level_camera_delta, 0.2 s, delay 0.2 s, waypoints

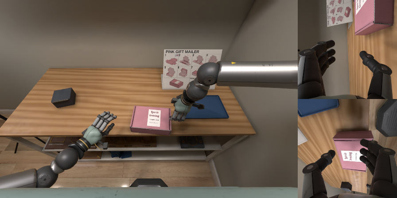R 144 560 368, -15 96 23, -13 21 -97, 60, tips 0 -39 145, 23 38 147, 0 38 146, -23 39 147. L -196 567 311, 52 21 83, -11 98 -18, 59, tips 0 40 145, 23 -38 147, 0 -37 147, -23 -38 147. Base. Camera 725, 0 78 63, 100 0 0

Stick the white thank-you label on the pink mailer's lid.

R564478500501500513501t500500500i500501500m500500500r500500500 L500501500499500500501t500500500i500500500m500500500r500500500 B500501500
